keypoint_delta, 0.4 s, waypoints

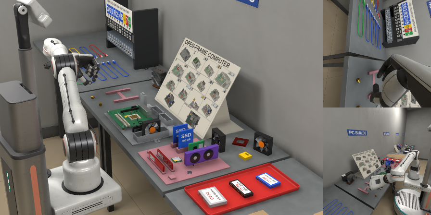R -358 998 2449, 57 78 -23, 37 0 93, 10, tips 24 44 155, 25 90 157, 9 61 105, -14 57 93, -30 55 85. Base. Camera 1888, 0 42 91, 100 0 0

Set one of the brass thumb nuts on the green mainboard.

R476583510539453477544452485t500500500i500499500m500500500r500501499l500500500 B500500500
